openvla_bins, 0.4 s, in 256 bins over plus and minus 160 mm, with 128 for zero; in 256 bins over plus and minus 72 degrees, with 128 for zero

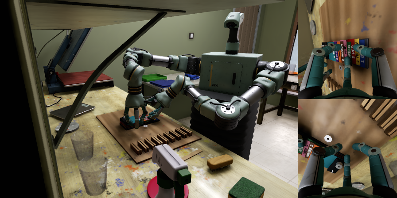R -58 114 873, 2 95 32, -78 21 -58, 31, tips 0 -23 147, 20 12 147, -21 11 147. L -1 78 1013, -71 66 25, 47 18 87, 36, tips 0 26 146, 23 -13 146, -23 -13 147. Base. Camera 445, -1 -95 -32

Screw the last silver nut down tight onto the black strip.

151 123 150 128 98 116 56 128 128 128 128 128 128 128 128 128 128 128 128 128 128 128 83 128 128 128 128 128 128 127 128 127 128 128 128
